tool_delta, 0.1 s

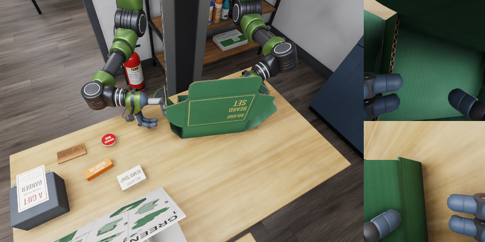R -65 621 438, 75 65 -16, -66 74 -10, 44, tips 0 -31 129, 12 29 131, -12 30 130. L 190 606 479, -37 89 -25, -86 -43 -27, 43, tips 0 31 130, 12 -28 130, -12 -30 131. Base. Camera 1517, 1 82 57, 100 -1 0

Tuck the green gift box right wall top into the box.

R497465527506510502501t500499501i500500500m500500500 L498494514497499500514t500500500i500480506m500489502 B500500500
